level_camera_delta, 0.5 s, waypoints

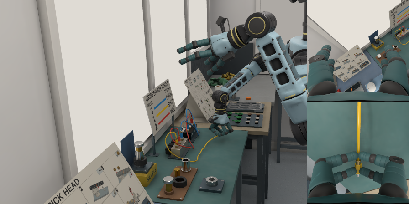R 314 710 1729, 0 100 0, -65 0 76, 0, tips 19 -6 110, 19 9 110, -19 10 108, -19 -10 108. L 119 178 1042, -73 48 50, 68 41 61, 112, tips 19 66 131, 19 -66 131, -19 -66 131, -19 66 131. Base. Camera 737, -2 27 96, 100 7 0

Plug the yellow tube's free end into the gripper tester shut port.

R483477508484517509500t500504497i500494496m500497498r500503498 L500500500 B500500500
